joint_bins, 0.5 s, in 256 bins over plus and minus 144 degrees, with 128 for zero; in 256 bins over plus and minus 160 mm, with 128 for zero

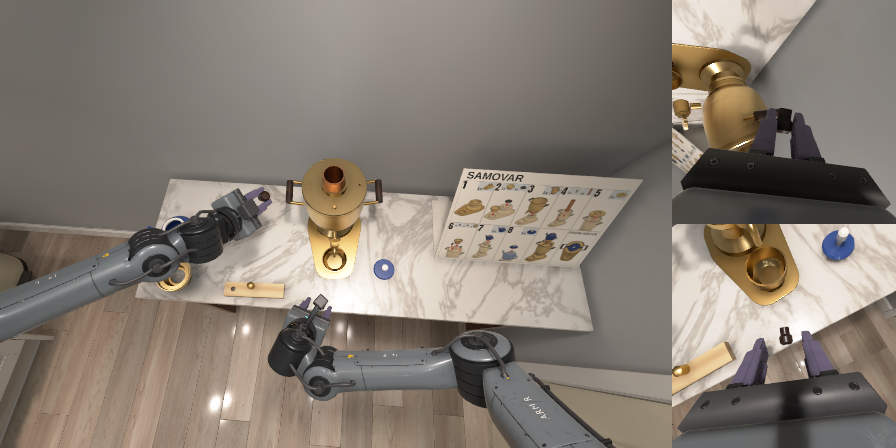R joints 30 4 -107 85 40 -91 -97, 301 60 78, 51 -16 -85, -31 -95 0, 49. L joints 36 61 -73 113 -4 -36 28, 527 208 242, 73 -28 -62, 65 53 54, 23. Torso joints 569. Base. Head 5 69. Camera 216 4 916, 36 3 -93, 8 -100 0

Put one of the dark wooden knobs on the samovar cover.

128 128 128 128 128 128 128 132 125 113 133 126 137 116 149 0 129 128 128 128 128 128
